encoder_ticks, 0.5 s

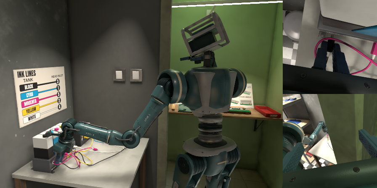R joints 59 36 -4 114 -59 81 -13, 355 -125 564, -2 99 -14, 100 2 0, 110. L joints -3 37 62 73 22 -84 -9, 227 751 54, 21 29 -94, 79 -61 -1, 12. Torso joints 492. Base. Camera -764 759 570, 89 -42 -18, -43 -90 1
2724,2455,1997,3344,1382,2972,1900,110,2016,2469,2752,2883,2303,1088,1951,12,492,0,0,2048

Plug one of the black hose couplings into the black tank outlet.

2727,2453,1992,3343,1379,2971,1900,110,2048,2504,2728,2813,2300,1115,1945,0,491,0,0,2048
